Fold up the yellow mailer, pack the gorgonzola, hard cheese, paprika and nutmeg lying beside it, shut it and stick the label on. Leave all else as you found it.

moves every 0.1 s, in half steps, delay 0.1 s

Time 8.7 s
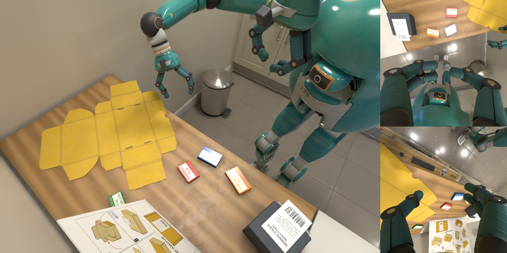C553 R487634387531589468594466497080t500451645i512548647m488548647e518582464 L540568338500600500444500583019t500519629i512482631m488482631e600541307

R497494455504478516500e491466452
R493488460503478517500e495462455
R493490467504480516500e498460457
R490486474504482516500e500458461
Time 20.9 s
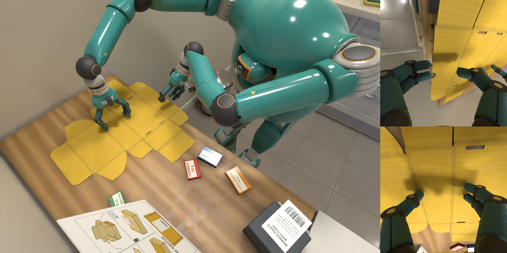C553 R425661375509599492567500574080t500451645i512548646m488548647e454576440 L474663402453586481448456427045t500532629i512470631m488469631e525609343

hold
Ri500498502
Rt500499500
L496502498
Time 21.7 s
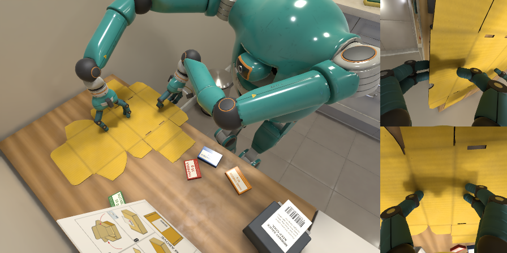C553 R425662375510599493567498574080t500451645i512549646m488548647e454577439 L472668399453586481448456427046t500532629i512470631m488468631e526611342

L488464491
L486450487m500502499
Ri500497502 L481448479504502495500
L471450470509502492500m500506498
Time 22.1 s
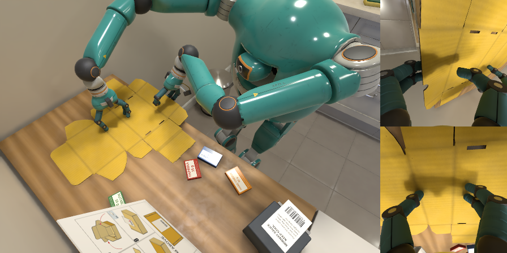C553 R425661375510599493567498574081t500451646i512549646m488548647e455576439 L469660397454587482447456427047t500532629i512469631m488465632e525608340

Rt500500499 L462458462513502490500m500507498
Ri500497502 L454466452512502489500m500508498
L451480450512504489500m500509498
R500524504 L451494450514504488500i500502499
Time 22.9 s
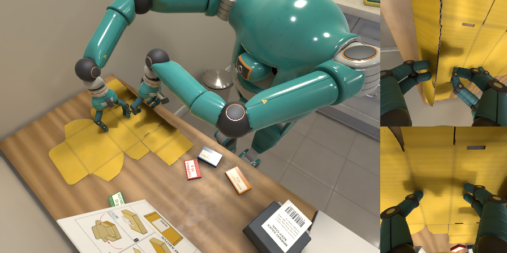C553 R425661375510599493568498574080t500451645i512546647m488548647e455577439 L454654381468595501437479425045t500532629i512468631m488472629e526603330

L484516484i500504499m500502500
L492508491
Ri500501502 L504490502i500505499m500496501
L510478510i500506499m500495501
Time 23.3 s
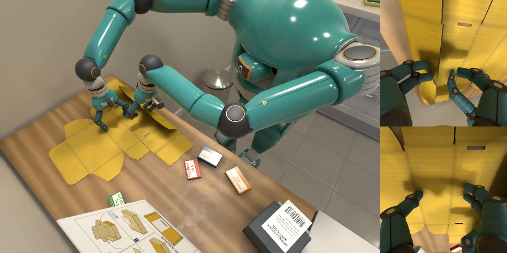C553 R425661375510599493567498574080t500450645i512546647m488548647e455576439 L452654379470595503436483425043t500532629i512468630m488474629e526603330

Ri500502501 L508482509m500495501
Lm500497501
Li500504500m500499501
Ri500502501
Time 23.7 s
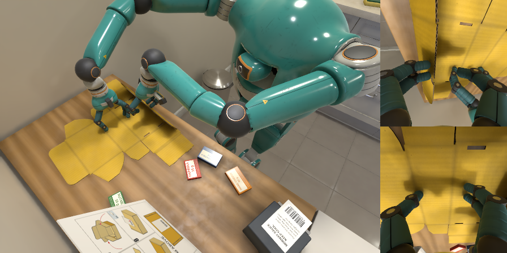C553 R425661374510599493567499574080t500450645i512547647m488548647e455576439 L454652380470595503436482425045t500532629i512470630m488470630e526602329

R500518504 L500496500501500497500t500501500i500502500m500498500
R499506505i500503501 L512468509502502496500i500501500
R499488505t500504500i500497499m500496500 L527442519505504497500m500499500
R500450504495500503500t500510493i500489488m500489490 L552452514505504497500t500501500i500500499
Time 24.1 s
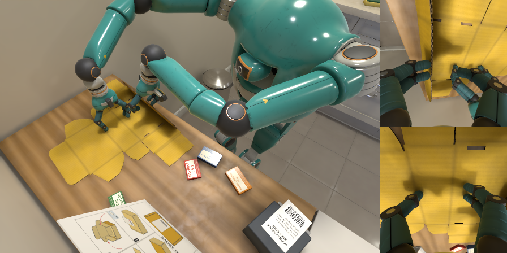C553 R425661375510599493567498574080t500451645i512547647m488548647e454576439 L456647382471596505435484425046t500532629i512470631m488468631e526601329

R501414502494502506500t500512489i500489489m500489489 L576478505507504496500i500498500
R506404503493502508500t500510488i500488486m500488485 L590500499507504496500
R518416511492502509500t500511490i500489492m500489491 L590510497507504496500i500498500
R539452533490504510500i500489495m500489495e511446572 L589514495506504494500
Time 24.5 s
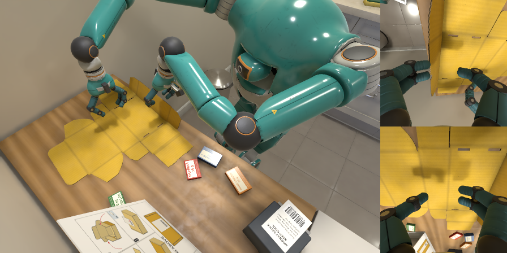C553 R426643376504599489568505573052t500464634i512532634m488533634e455567446 L472643383473596510433489426047t500533629i512469631m488468631e530602320

R562490552491504512500i500498499m500497499e513460587 L589514498506504494500i500499500
R574510561493504511500t500503499i500496500m500496500e513478587 L590514497508504493500
R579516561492504509500t500503500i500498500e519486581 L583514496507504496500
R579518558492502509500t500497503i500497499m500496499 L551508496
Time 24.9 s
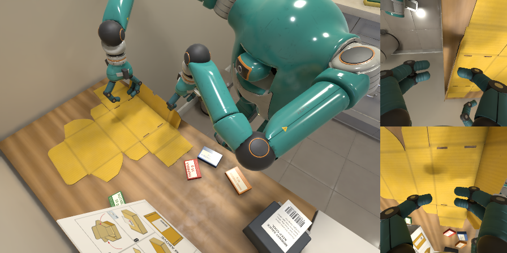C553 R439640387494598482569517570037t500471629i512525631m488526631e458558463 L492645382477596516431495428048t500533629i512468630m488468631e537608310

R579522561492502509500t500507497i500491497m500491497 L518506499502502496500
R577518562492504509500t500503498i500498499m500498499
R572518558493504508500t500508497i500496499m500496499 L498502501499500498500
R544510532496500505500t500500501i500504501m500504501
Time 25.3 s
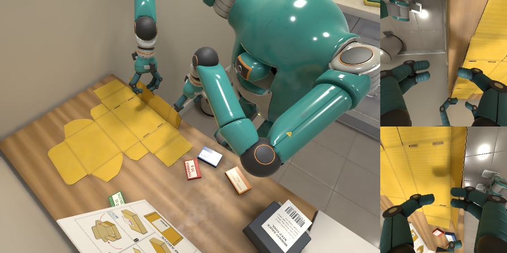C553 R456645400486596476569527567027t500476628i512520629m488520629e463558480 L496646382478596517430497429048t500533629i512468630m488468631e540610307

R515504510
hold
hold
R498526497496504505500t500505500i500496500m500496500
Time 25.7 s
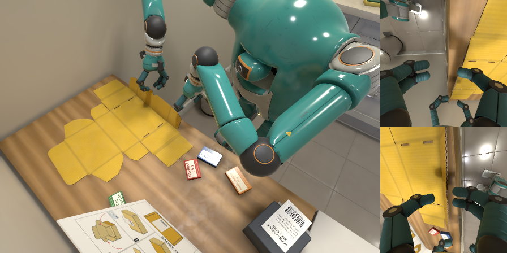C553 R460645402484595474568529567030t500476629i512523630m488523630e465559485 L496646382478596517430496429048t500533629i512468630m488468631e540610308

R499546494493506508500t500506500
R499548491494502506500e486516476
R496536489t500503500i500496500m500496500
R496518493t500502500i500496501m500496501
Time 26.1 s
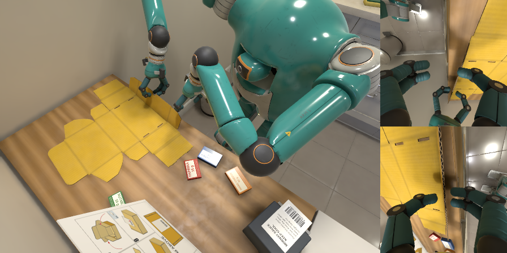C553 R460654400480594471569534564021t500481629i512519630m488519630e463561482 L496646382478596517430496429048t500533629i512468630m488468631e540610308

Rt500502500i500496501m500496501
Rt500503500i500496500m500495500
Rt500503500i500495500m500495500
Rt500503500i500495500m500495500
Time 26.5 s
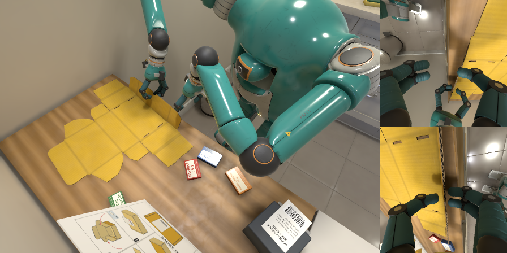C553 R459655400480594471568535564014t500484630i512515631m488514631e462562481 L496646382478596517430496429048t500533629i512468630m488468631e540610308

Rt500504500i500495500m500495500
Rt500504500i500495500m500495500
Rt500504500i500495500m500495500
Rt500504500i500495500m500495500
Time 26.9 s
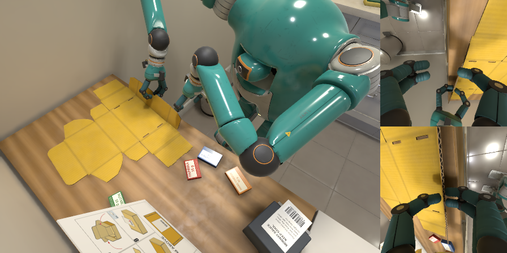C553 R459655400480594471568535564004t500488630i512509631m488509631e462562481 L496646382478596517430496429048t500533629i512468630m488468631e540610308

R497502499503500498500t500504500i500496500
R496502498515500487500t500502498i500498498m500497498
R493502495526498473500t500508493i500493495m500492494
R491504492530496469500t500514489i500488492m500488491
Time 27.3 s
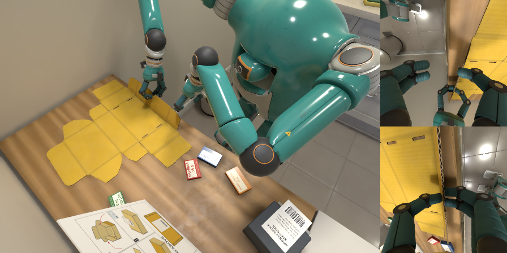C553 R459655400487597478570525567000t500490630i512506631m488507631e461561478 L496646382478596517430496429048t500533629i512468630m488468631e540610308

R490506490530496469500t500516489i500487492m500486491
R490508490530498469500
R491512492528498472500i500486492
R495514496518498483500
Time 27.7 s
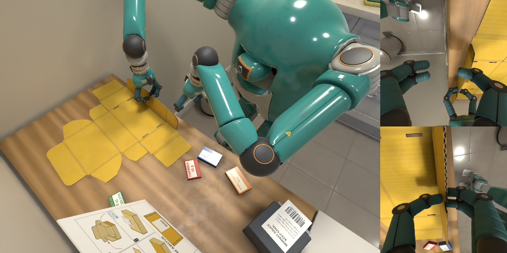C553 R457655398509600499571494570000t500491628i512507630m488507630e458561465 L496646382478596517430496429048t500533629i512468630m488468631e540610308

hold
hold
L488528491
L476554479500498500500
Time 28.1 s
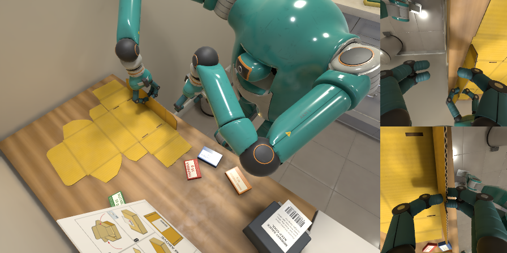C553 R456655397514599504570488570000t500491628i512507630m488507630e457562461 L496647382478596517430496429048t500533629i512468630m488468631e540610308

L475552477
L479534480
L472526472t500500501
L462522462
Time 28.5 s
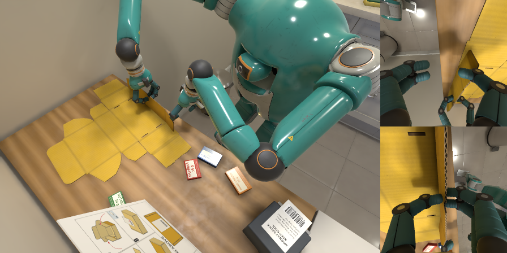C553 R456655397513599503570488570000t500491628i512506630m488506630e457562461 L491654377476596515431494428049t500535628i512468630m488468631e543614306

L451506463t500499501
L450494473t500500501
L447494491
L443496505t500497500i500504500m500504500
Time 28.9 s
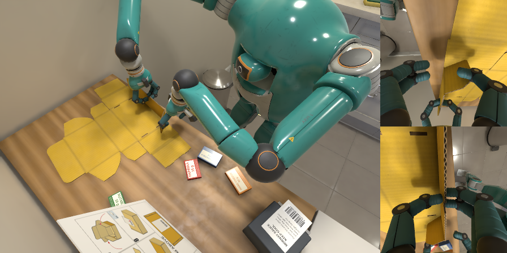C553 R456655397514599503570488570000t500491628i512506630m488506630e457562461 L481656370478596516431496428047t500532630i512468630m488468631e543613305

L448498518t500496500i500505500m500505500
L455498526i500505500m500505500
L460500530t500495500i500505500m500505500
L465502527i500505500m500501500
